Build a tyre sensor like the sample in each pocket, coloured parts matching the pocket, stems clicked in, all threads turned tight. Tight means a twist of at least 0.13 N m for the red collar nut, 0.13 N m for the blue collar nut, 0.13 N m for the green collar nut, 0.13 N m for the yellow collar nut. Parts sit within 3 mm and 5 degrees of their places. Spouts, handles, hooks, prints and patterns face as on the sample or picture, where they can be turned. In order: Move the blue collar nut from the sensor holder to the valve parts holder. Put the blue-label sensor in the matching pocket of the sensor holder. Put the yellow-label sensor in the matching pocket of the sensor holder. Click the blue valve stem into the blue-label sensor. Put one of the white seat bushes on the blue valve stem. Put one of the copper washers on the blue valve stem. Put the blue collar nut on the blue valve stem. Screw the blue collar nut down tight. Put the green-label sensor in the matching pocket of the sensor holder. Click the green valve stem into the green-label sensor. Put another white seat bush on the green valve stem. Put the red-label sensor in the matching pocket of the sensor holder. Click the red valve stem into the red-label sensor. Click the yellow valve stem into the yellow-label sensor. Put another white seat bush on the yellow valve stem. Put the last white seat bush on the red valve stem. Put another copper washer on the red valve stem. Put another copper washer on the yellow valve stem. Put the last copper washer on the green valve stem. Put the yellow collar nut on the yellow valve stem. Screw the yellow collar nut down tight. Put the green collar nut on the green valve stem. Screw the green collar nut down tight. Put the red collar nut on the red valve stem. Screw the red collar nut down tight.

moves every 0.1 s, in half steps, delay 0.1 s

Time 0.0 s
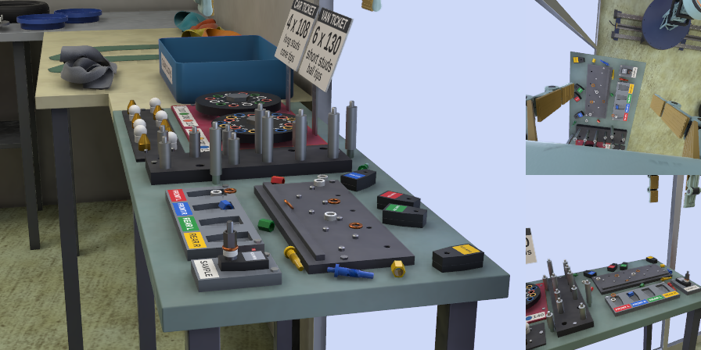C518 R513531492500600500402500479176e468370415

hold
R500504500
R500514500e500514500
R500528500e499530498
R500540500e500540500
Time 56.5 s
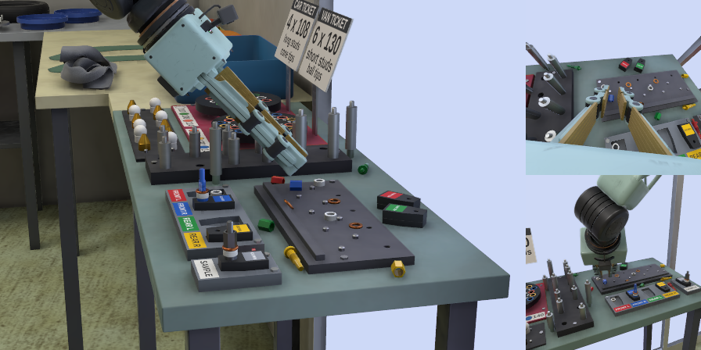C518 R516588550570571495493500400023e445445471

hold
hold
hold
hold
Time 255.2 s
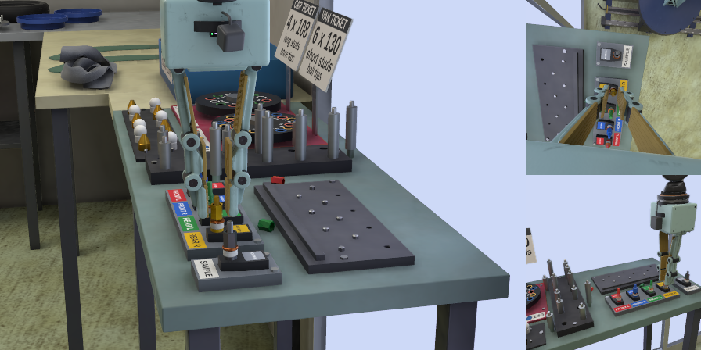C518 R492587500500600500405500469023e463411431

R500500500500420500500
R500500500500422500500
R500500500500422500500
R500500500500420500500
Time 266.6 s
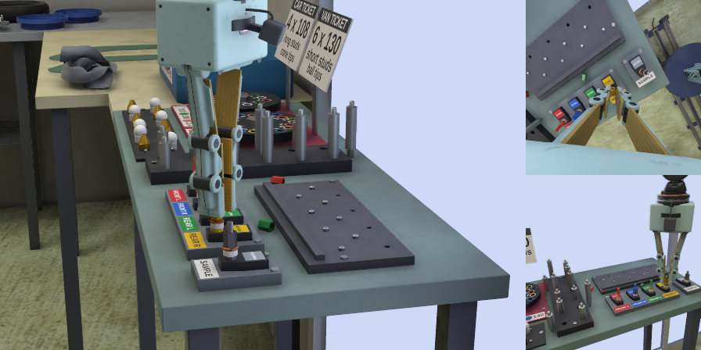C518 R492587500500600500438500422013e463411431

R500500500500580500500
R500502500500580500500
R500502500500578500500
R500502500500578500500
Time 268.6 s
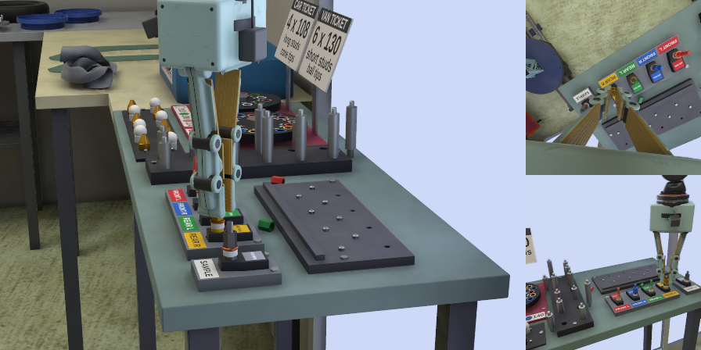C518 R492587500500600500551500586013e463412431

R500502500502580499500
R500502500500578500500
R500502500498578501500
R500502500500580500500
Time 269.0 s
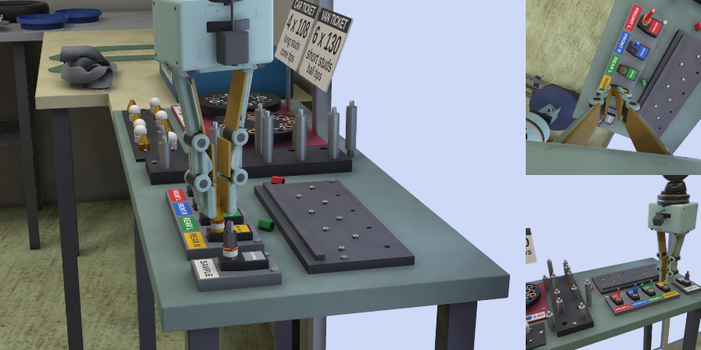C518 R492587500500600500594500533013e463412431

R500502500500580500500
R500502500500574500510
R500502500500548500500
R499502498500520500500
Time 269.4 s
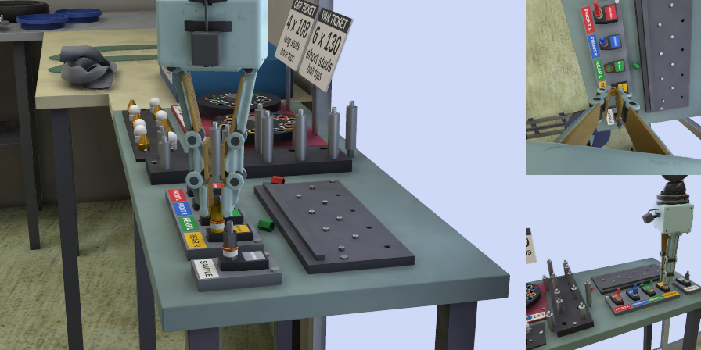C518 R492587500500600500598500482013e463411431

hold
hold
hold
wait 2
R501500502500466500500
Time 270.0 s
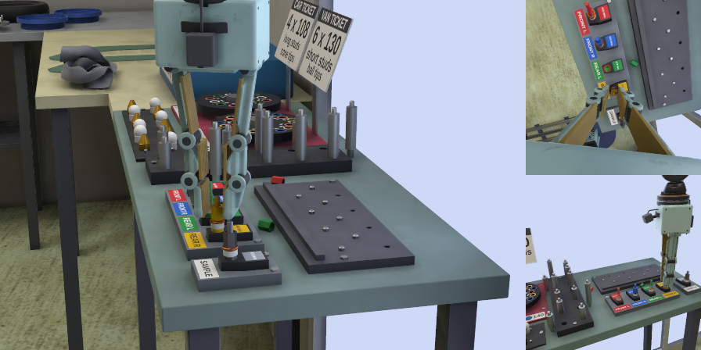C518 R492587500500600500598500480023e463412431

R501500502500432500500
R500500500500420500500
R499500498500420500500
R500500500500420500500
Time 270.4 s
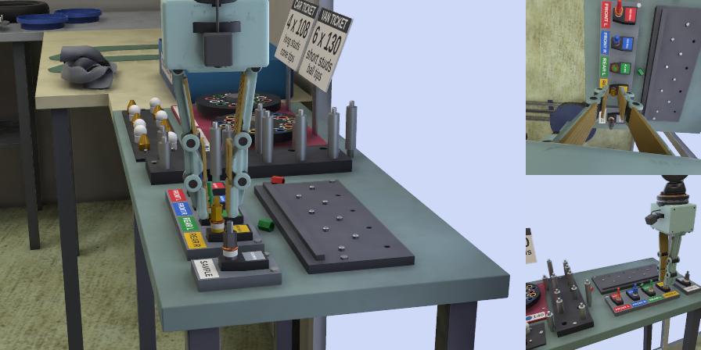C518 R492587500500600500596500529023e463412431

R500500500500420500500
R500500500500420500500
R500500500500422500500
R500500500500422500500
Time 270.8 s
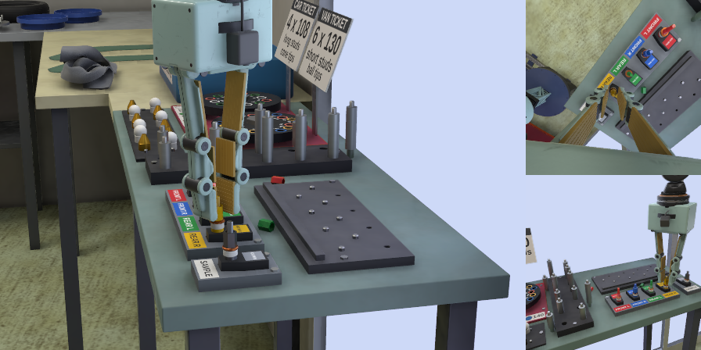C518 R492587500500600500561500579023e463411431

R500500500500420500500
R500498500500420500500
R500498500500420500500
R500500500500420500500
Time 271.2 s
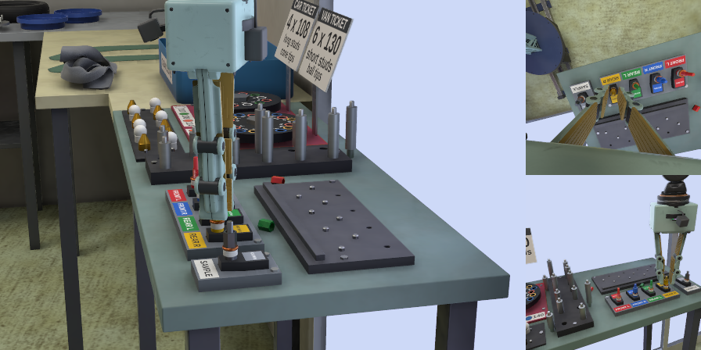C518 R492587500500600500512500599023e462411431

R500502500500422500500
R500500500500422500500
R500498500500420500500
R500500500500420500500
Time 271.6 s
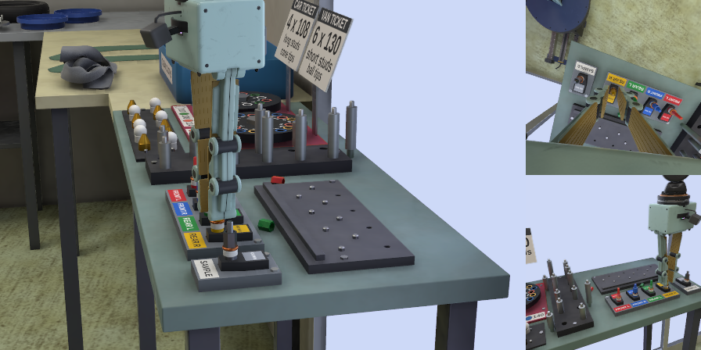C518 R492587500500600500445500584023e463411430

R500500500500422500500
R500500500500422500500
R500500500500420500500
R500500500499420498500
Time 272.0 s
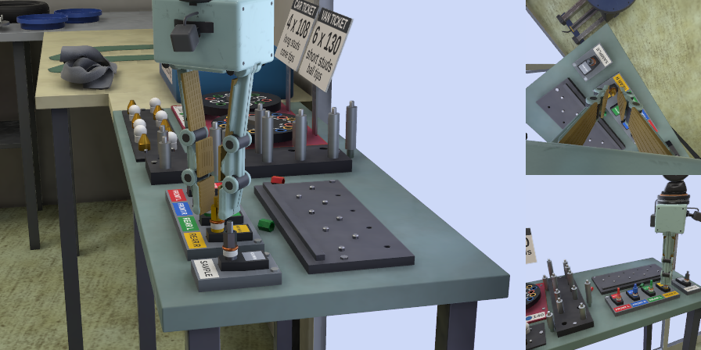C518 R492587500500600500407500537023e463411430

R500500500499420498500
R500500500500422500500
R502500499500422500500
R500500500500420500500
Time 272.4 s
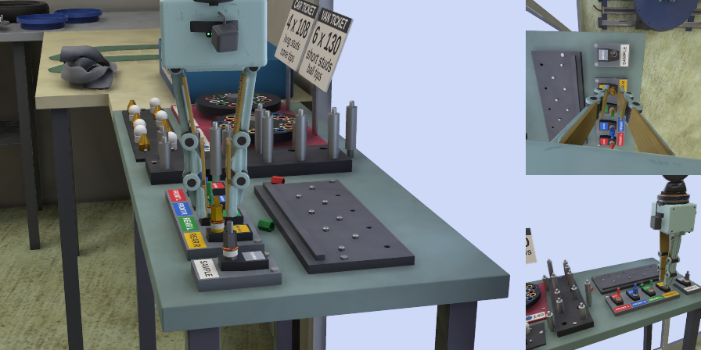C518 R492587500500600500401500484023e463411431

R500500500500420500500
R500500500500422500500
R500500500500422500500
R500500500500420500500
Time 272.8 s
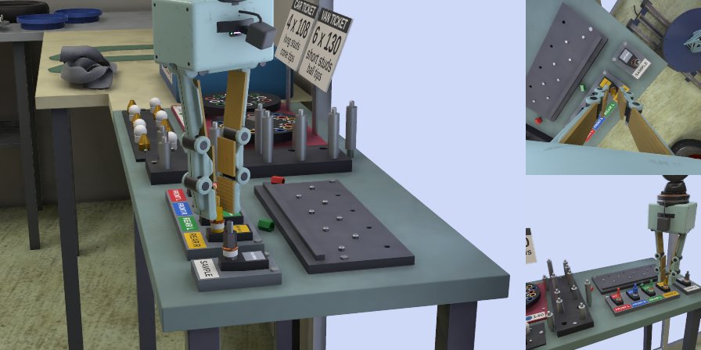C518 R492587500500600500435500424023e463411431

R500500500500420500500
R500498500500420500500
R500500500500420500500
R500500500500422500500
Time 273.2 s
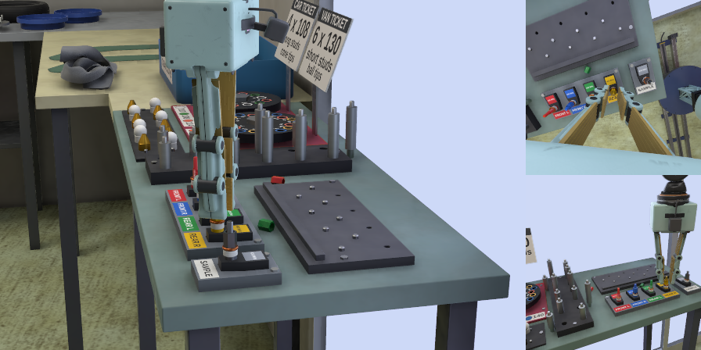C518 R492587500500600500491500400023e463411431

R500500500500426500487
R500500500500452500500
R500500500500480500500
hold
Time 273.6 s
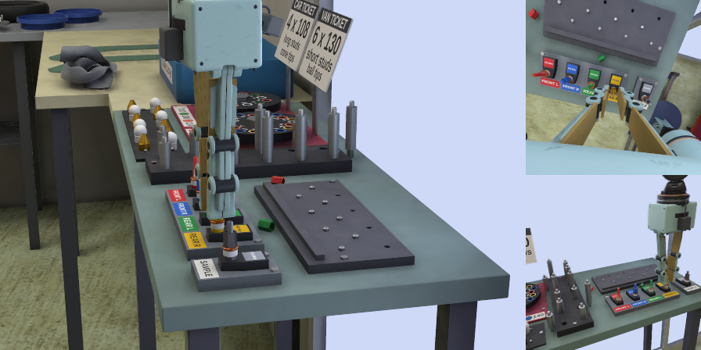C518 R492587500500600500535500406017e463411431

hold
hold
R500500500500500500497
R500500500500500500497
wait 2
R500500500500534500500
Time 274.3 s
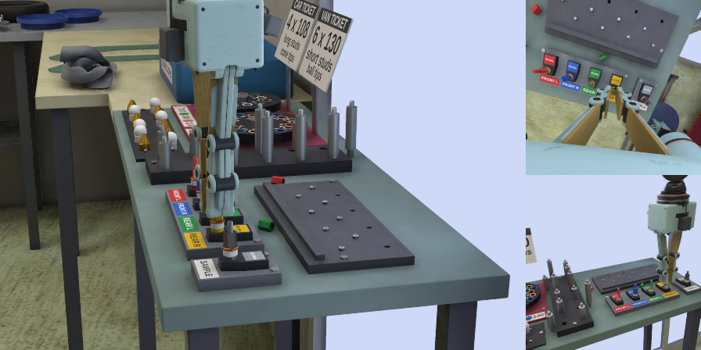C518 R492587500500600500536500407013e463411431

R500500500500570500500
R500500500500580500500
R500500500500580500500
R500500500500580500500
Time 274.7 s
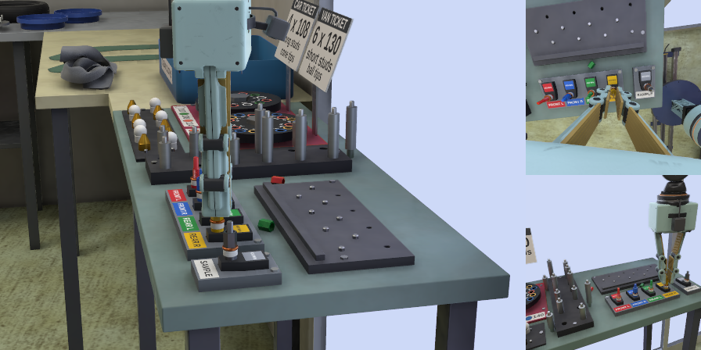C518 R492587500500600500488500401013e463411431

R500500500500580500500
R500500500500580500500
R500500500500580500500
R500500500500580500500
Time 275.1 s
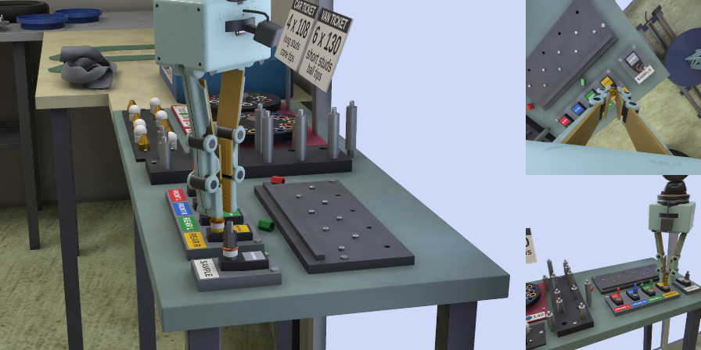C518 R492587500500600500427500432013e463411431

R500500500500580500500
R500500500500578500500
R500500500500578500500
R500500500500580500500
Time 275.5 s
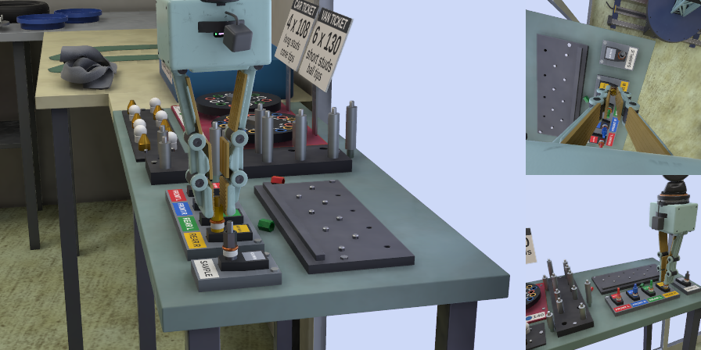C518 R492587500500600500401500487013e462411431

R500500500500580500500
R500500500500580500500
R500500500500580500500
R500500500501578502500
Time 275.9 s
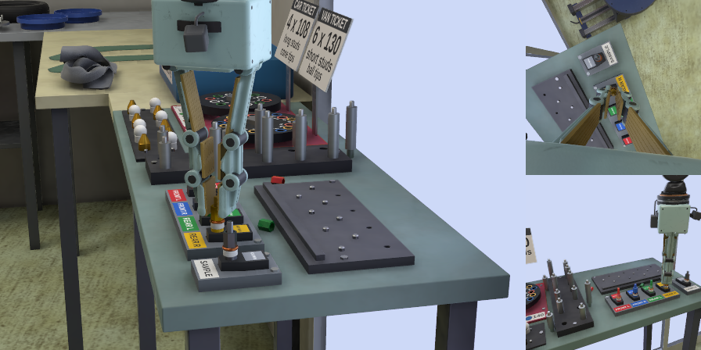C518 R492587500501600500412501547013e462411431

R500500500501578502500
R500500500500580500500
R500500500500580500500
R500500500500580500500
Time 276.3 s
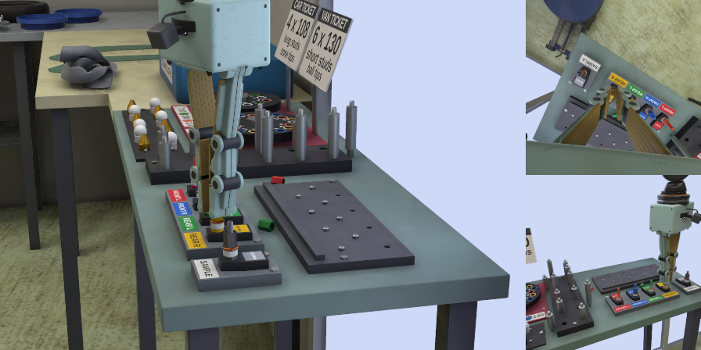C518 R492587500500600500455500589013e463411431

R500500500500580500500
R500502500500580500500
R500500500500580500500
R500500500500578500500
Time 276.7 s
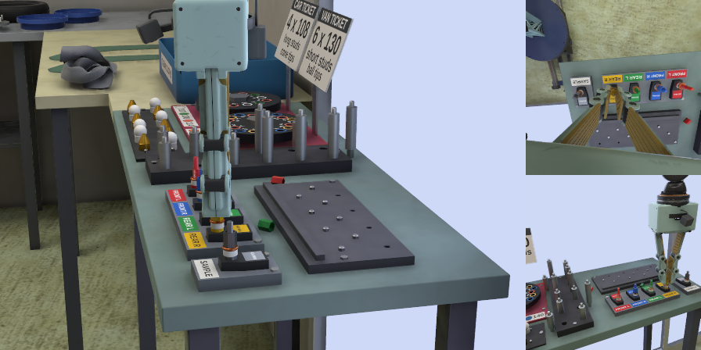C518 R492587500500600500516500599013e463411431

R500500500500578500500
R500500500500580500500
R500502500500580500500
R500502500500580500500
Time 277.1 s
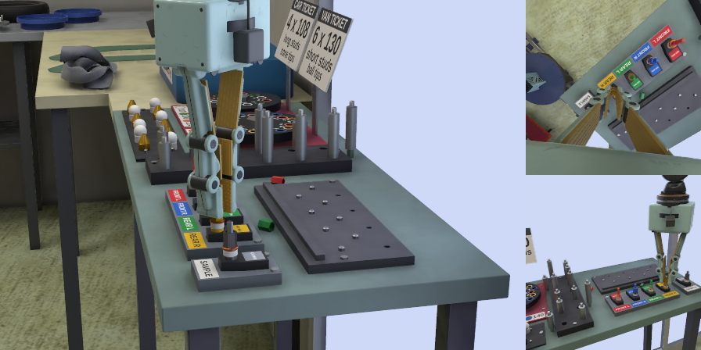C518 R492587500500600500570500571013e463412431

R500502500500580500500
R500502500500578500500
R500502500500578500500
R500502500500580500500
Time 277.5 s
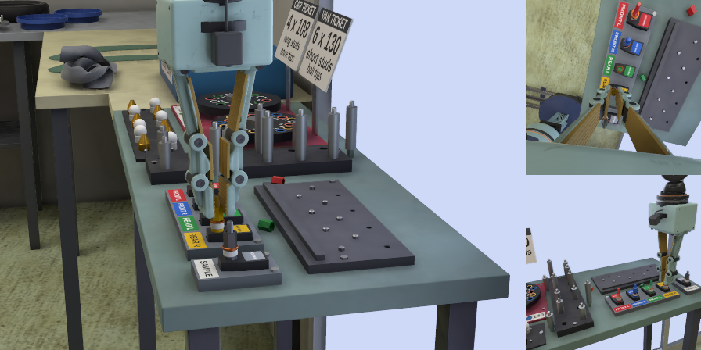C518 R492587500500600500597500525013e463412431

R500502500500576500510
R499502498500548500500
R499502498500520500500
R500500500
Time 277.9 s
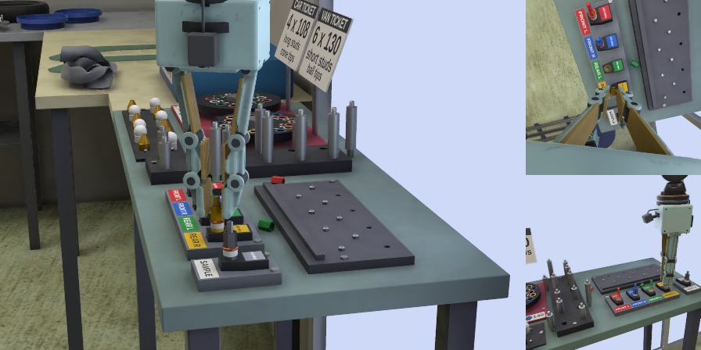C518 R492587500500600500598500479023e463412431

hold
hold
hold
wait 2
R500500500500466500500
